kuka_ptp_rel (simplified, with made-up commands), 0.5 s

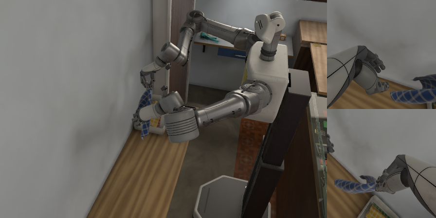R joints 87 42 -82 120 52 -72 91, 608 38 423, -2 8 -100, 96 27 0, 0, tips 17 41 136, 25 53 135, 8 53 136, -12 51 131. L joints 90 77 -117 141 17 -66 159, 573 230 378, 31 -40 -86, -79 -62 0, 36, tips 14 -25 134, 24 -77 136, 6 -77 135, -12 -77 131. Torso joints 911. Base. Camera 178 1222 1371, 21 -72 -66, -96 -29 1

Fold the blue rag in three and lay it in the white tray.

R: PTP_REL {A1 7.74, A2 -2.74, A3 -4.73, A4 -1.04, A5 2.23, A6 -7.02, A7 -10.22}
L: PTP_REL {A1 -20.64, A2 2.94, A3 10.88, A4 -2.17, A5 -21.40, A6 4.01, A7 8.35}
L: GRIP(36.3)
SET_torso({t1 -1.4})
